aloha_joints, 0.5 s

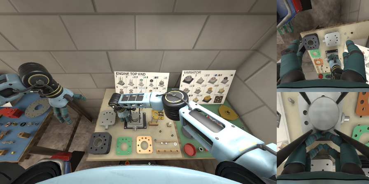R joints 68 -14 -109 56 -103 78 75, 402 85 880, -1 -18 -98, -100 -2 2, 6, tips 19 -10 131, 19 12 131, -19 7 131, -19 -6 131. L joints 129 88 -128 131 -89 90 32, 351 328 1106, 0 0 -100, 98 -18 0, 112, tips 19 66 131, 19 -66 131, -19 -66 131, -19 66 131. Torso joints 832. Base. Head 0 52. Camera 129 3 1526, 62 0 -79, 0 -100 0
[2.252, 1.538, -2.233, 2.287, -1.546, 1.573, 0.563, 1.00, 0.019, 0.066, 0.131, 0.019, -0.066, 0.131, -0.019, -0.066, 0.131, -0.019, 0.066, 0.131, 1.194, -0.251, -1.897, 0.976, -1.795, 1.361, 1.317, 0.06, 0.019, -0.010, 0.131, 0.019, 0.012, 0.131, -0.019, 0.007, 0.131, -0.019, -0.006, 0.131, 0.832, 0.000, 0.000, 0.000, -0.001, 0.901]

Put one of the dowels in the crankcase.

[2.253, 1.538, -2.233, 2.288, -1.546, 1.573, 0.563, 1.00, 0.019, 0.066, 0.131, 0.019, -0.066, 0.131, -0.019, -0.066, 0.131, -0.019, 0.066, 0.131, 1.194, -0.250, -1.897, 0.976, -1.795, 1.361, 1.317, 0.15, 0.019, -0.016, 0.131, 0.019, 0.016, 0.131, -0.019, 0.015, 0.131, -0.019, -0.015, 0.131, 0.832, 0.000, 0.000, 0.000, -0.001, 0.901]
